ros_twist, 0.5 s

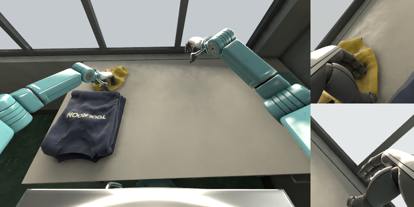R 730 -180 933, 31 7 -95, 92 21 32, 47, tips 15 16 124, 21 78 125, 4 78 125. L 658 268 768, 0 0 -100, -97 25 0, 42, tips 15 -18 124, 21 -75 125, 4 -75 125. Base. Head 0 55. Camera 158 0 1306, 57 0 -82, 0 -100 0

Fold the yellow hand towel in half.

right_twist: {linear: {x: 0.000, y: 0.000, z: 0.000}, angular: {x: 0.00, y: 0.00, z: 0.00}}
right_gripper: {position: 0.047}
right_thumb: {thumb_x: 0.000, thumb_y: 0.000, thumb_z: 0.000}
right_index: {index_x: 0.000, index_y: 0.000, index_z: 0.000}
right_middle: {middle_x: 0.000, middle_y: 0.000, middle_z: 0.000}
left_twist: {linear: {x: -0.001, y: -0.001, z: -0.006}, angular: {x: 0.00, y: 0.00, z: 0.00}}
left_gripper: {position: 0.032}
left_thumb: {thumb_x: 0.000, thumb_y: -0.010, thumb_z: 0.000}
left_index: {index_x: 0.000, index_y: 0.009, index_z: 0.000}
left_middle: {middle_x: 0.000, middle_y: 0.012, middle_z: 0.000}
cmd_vel: {linear: {x: 0.000, y: 0.000}, angular: {z: 0.000}}
head: {pan: 0.00, tilt: 0.00}
